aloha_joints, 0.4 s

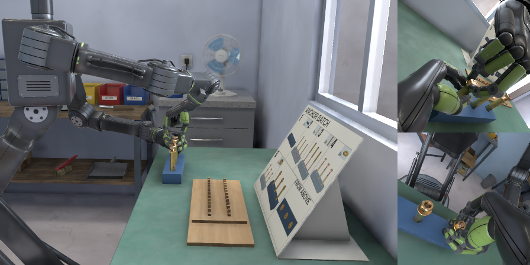R joints 75 2 -85 53 -68 99 70, 438 18 112, -3 0 -100, -95 31 3, 12, tips 14 34 123, 24 60 126, 5 60 125, -10 43 56, -22 42 51. L joints 10 28 -33 91 115 -32 -5, 436 13 77, -15 -98 -14, -99 15 0, 4, tips 15 -37 123, 25 -56 124, 6 -58 125, -10 -43 56, -22 -41 51. Torso joints 439. Base. Camera 187 -1312 441, 24 94 -23, 97 -24 2
[0.167, 0.481, -0.579, 1.582, 2.015, -0.553, -0.096, 0.05, 0.015, -0.037, 0.123, 0.025, -0.056, 0.124, 0.006, -0.058, 0.125, -0.010, -0.043, 0.056, -0.022, -0.041, 0.051, 1.313, 0.041, -1.487, 0.922, -1.190, 1.728, 1.221, 0.12, 0.014, 0.034, 0.123, 0.024, 0.060, 0.126, 0.005, 0.060, 0.125, -0.010, 0.043, 0.056, -0.022, 0.042, 0.051, 0.439, 0.000, 0.000, 0.000]

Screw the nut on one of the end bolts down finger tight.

[0.165, 0.493, -0.570, 1.584, 2.017, -0.553, -0.091, 0.13, 0.015, -0.032, 0.123, 0.025, -0.060, 0.124, 0.005, -0.062, 0.125, -0.010, -0.042, 0.056, -0.021, -0.041, 0.051, 1.313, 0.050, -1.487, 0.932, -1.190, 1.730, 1.230, 0.20, 0.013, 0.029, 0.123, 0.024, 0.065, 0.126, 0.005, 0.065, 0.125, -0.010, 0.043, 0.056, -0.021, 0.041, 0.052, 0.439, 0.000, 0.000, 0.000]
